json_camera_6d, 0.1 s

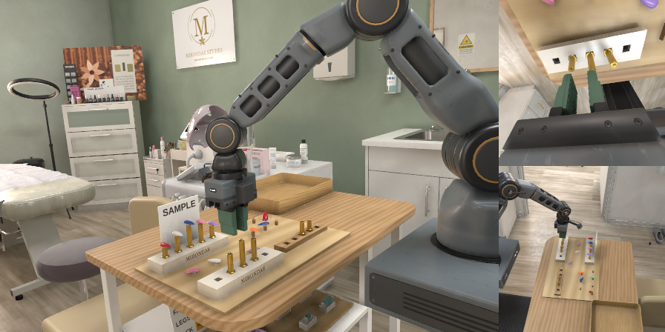R -31 122 773, 7 98 19, 67 -19 72, 20. Base. Camera 391, -5 -98 -19
{"arm": {"position": [-0.031, 0.122, 0.773], "rotation": [-0.739, -0.082, 0.668, 0.670, -0.186, 0.719], "gripper": 0.020}, "base": [0.000, 0.000, 0.000]}

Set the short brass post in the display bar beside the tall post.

{"arm": {"position": [0.003, 0.101, 0.813], "rotation": [-0.739, -0.080, 0.669, 0.671, -0.187, 0.718], "gripper": 0.025}, "base": [0.000, 0.000, 0.000]}
